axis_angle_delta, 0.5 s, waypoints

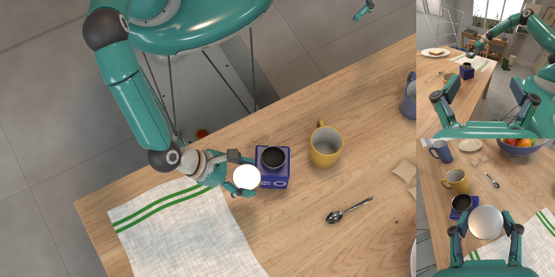R 634 -162 152, 36 70 -62, 89 -46 0, 65. L 389 214 274, 32 -95 -7, -94 -32 13, 96. Camera 1104 -481 1656, -37 17 -91, 47 88 -2

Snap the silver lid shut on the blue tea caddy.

right position: -1.9 5.9 -0.8; rotation: 0.94 0.35 0.01 9.5; gripper: 5.5
left position: 0.0 0.0 0.0
